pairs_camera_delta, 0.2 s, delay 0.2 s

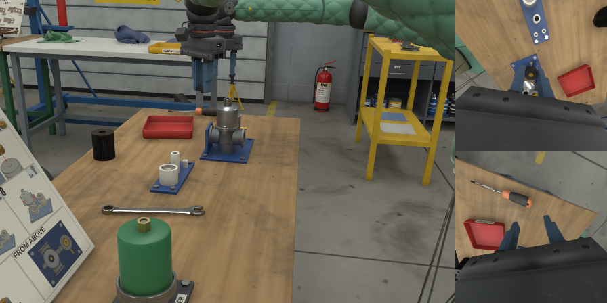R -12 -273 1553, -2 93 36, 92 -12 37, 50. L -62 -161 1129, -2 94 35, -73 -26 64, 24. Camera 467, 2 -93 -36

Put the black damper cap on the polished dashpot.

R: position x=+0 y=+0 z=-1 | L: position x=+60 y=-50 z=+56 rotation rx=+0.0 ry=-12.1 rz=-4.6 grip=-24
